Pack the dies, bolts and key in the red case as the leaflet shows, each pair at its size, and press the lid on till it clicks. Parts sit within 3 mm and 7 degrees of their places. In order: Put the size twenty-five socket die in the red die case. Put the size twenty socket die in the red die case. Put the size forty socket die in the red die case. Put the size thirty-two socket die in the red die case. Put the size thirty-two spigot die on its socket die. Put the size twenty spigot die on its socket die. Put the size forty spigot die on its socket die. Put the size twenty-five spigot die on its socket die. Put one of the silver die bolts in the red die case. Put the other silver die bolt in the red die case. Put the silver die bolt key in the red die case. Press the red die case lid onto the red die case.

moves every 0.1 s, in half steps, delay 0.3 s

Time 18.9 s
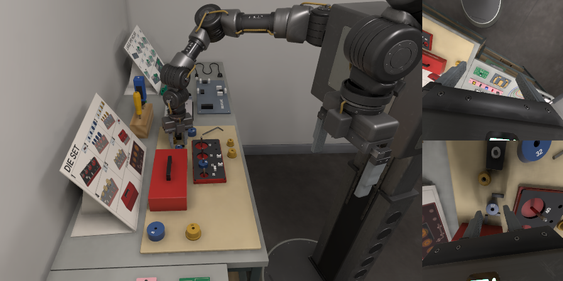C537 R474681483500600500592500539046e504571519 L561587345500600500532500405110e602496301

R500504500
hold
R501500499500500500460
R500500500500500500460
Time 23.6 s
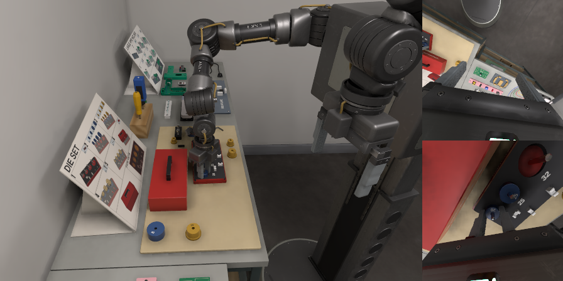C537 R500681443500600500560500580029e499575492 L561587345500600500532500405110e602496301

R503502500500500500509
hold
R500500500
R500492500
R500478500500498500500
R494460492500490503500
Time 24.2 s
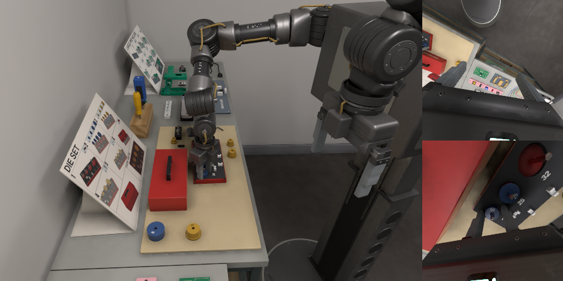C537 R500682443500600500560500580038e499576492 L561587345500600500532500405110e602496301

R484446477503476506500
R470444450505460510500e493450439
R455448423508448512500
R444460405508442515530
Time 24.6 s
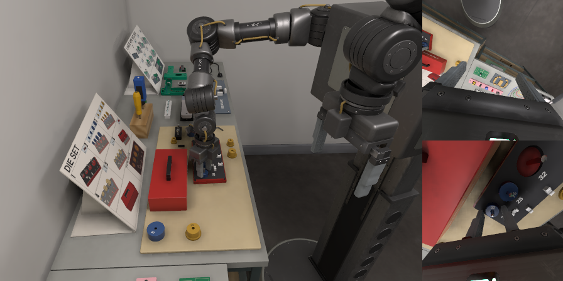C537 R500677442499600500557501582038e498571491 L561587345500600500532500405110e602496301

R439470398505440515500
R438480393502440515500
R436486395501440517500
R438496393499440518500
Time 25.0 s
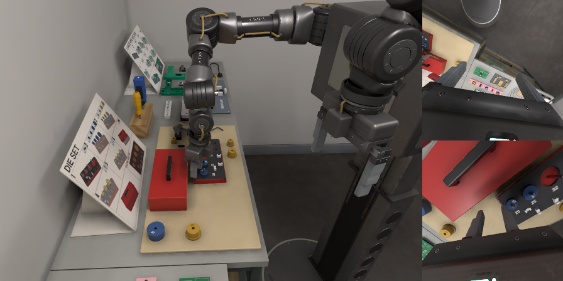C537 R491668427490599503525500597038e498563473 L561587344500600500532500405110e602496301

R438502391496440519500
R441512393495442517500e522530435
R444520396494442516500e522546444
R451530411493448513500e522554450
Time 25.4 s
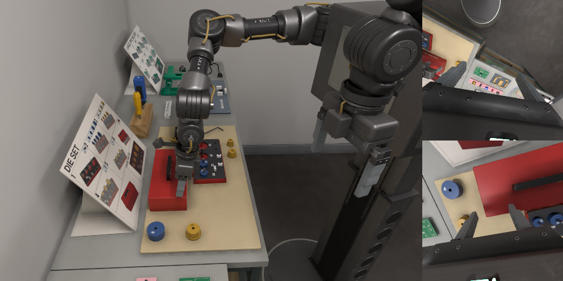C537 R479665406479598497484500599068e502563456 L561587345500600500532500405110e602495301

R462536432493458510500e523550464
R476536456495470509500
R486530476495480506500
R494520492496490504500
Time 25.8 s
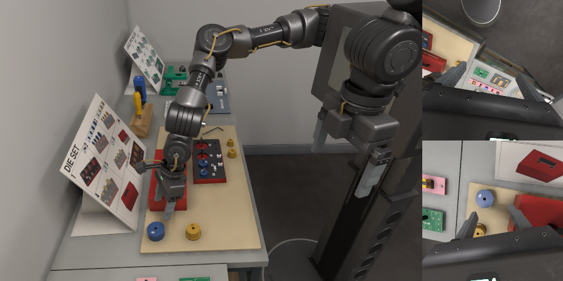C537 R468669387474595485449500586068e507572445 L561587344500600500532500405110e602496301

hold
hold
hold
R500500500500500500500
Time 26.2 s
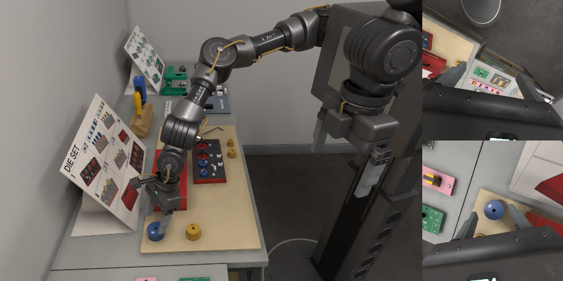C537 R466675382473594479439500579068e508576444 L561587345500600500532500405110e602496301

hold
hold
hold
R499514501
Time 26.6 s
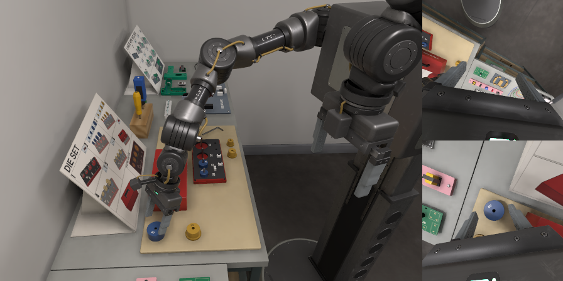C537 R466675382473594479439500579068e508576444 L561587345500600500532500405110e602496301

R499530501
R499540501
R500538500
R500528500
R501518501e506524500
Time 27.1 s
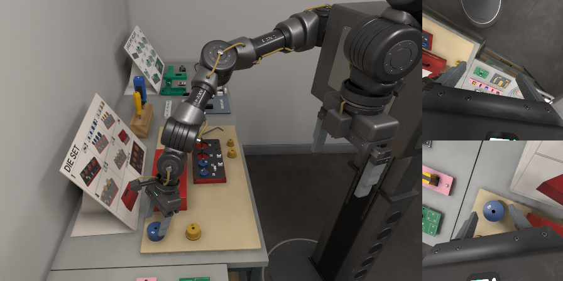C537 R466678382473594479439500579068e509580442 L561587345500600500532500405110e602496301

hold
hold
hold
R499500499500500500460
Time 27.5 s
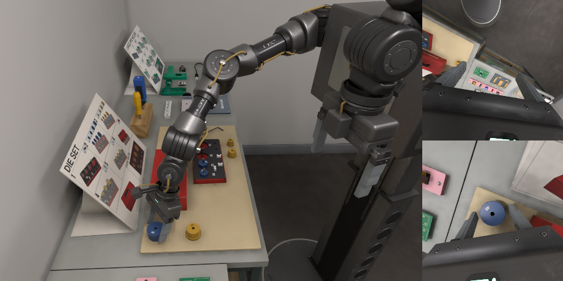C537 R466683382473594479439500579068e511585442 L561587344500600500532500405110e602496301

R500500500500500500460
R500500500500500500460
R500498500500500500460
R500496500500500500490
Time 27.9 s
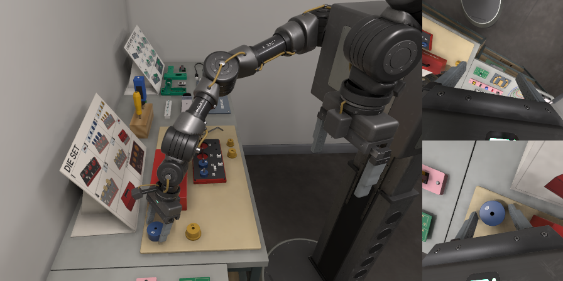C537 R465684382473594479439500579059e511585442 L561587345500600500532500405110e602496301

R501484501500500500490
R502468504500500500490
R503448514
R510434528
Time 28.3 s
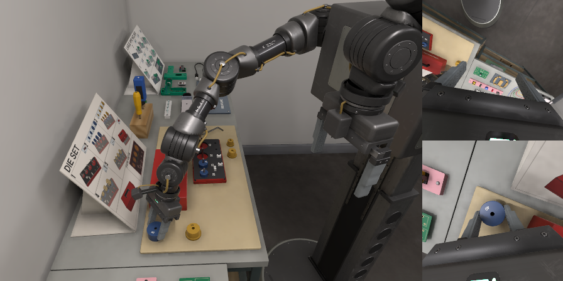C537 R466683382473594479439500579050e511584442 L561587345500600500532500405110e602496301

R515424552
R523424576
R526432595
R531444605
